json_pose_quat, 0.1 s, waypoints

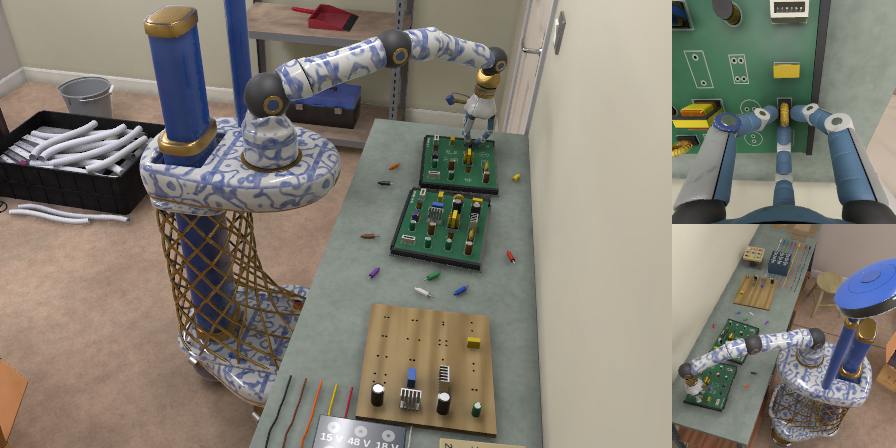R 568 364 44, -10 0 -99, 47 88 -5, 17, tips 0 -17 146, 15 8 146, -14 8 146. Base. Camera 515 -1279 940, -17 78 -61, 98 22 0
{"arm": {"position": [0.568, 0.364, 0.044], "rotation": [0.049, -0.242, -0.969, 0.014], "gripper": 0.017, "thumb": [0.000, -0.017, 0.146], "index": [0.015, 0.008, 0.146], "middle": [-0.014, 0.008, 0.146]}, "base": [0.000, 0.000, 0.000]}

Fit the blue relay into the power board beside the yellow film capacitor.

{"arm": {"position": [0.568, 0.364, 0.060], "rotation": [0.051, -0.242, -0.969, 0.020], "gripper": 0.016, "thumb": [0.000, -0.016, 0.146], "index": [0.014, 0.008, 0.146]}}
